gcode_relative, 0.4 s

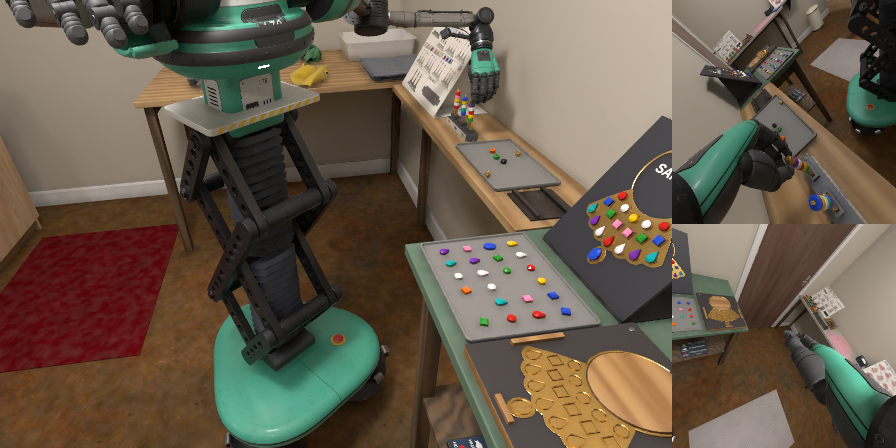R 342 -377 1263, 0 0 -100, 100 0 0, 30, tips 55 104 74, 27 143 97, 5 153 102, -18 145 97, -40 123 85. L 159 655 917, 1 0 -100, -67 74 -1, 2, tips 15 -37 124, 21 -62 126, 4 -47 124, -13 -49 121, -27 -51 109. Base. Camera 799 -507 1334, -62 57 -55, 70 72 -4

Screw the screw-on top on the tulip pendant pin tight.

T1 G91 G1 X0.0 Y0.0 Z0.0 A0.0 B0.0 C0.0 S29.4
T2 G91 G1 X-1.0 Y0.9 Z0.8 A0.0 B0.2 C8.9 S12.0
T2 M100 (thumb) -0.1 6.8 0.6
T2 M100 (index) 0.0 -6.3 -0.8
T2 M100 (middle) 0.0 -9.6 -0.3
T2 M100 (ring) 0.0 -7.7 -0.1
T2 M100 (little) -0.1 -6.9 0.0
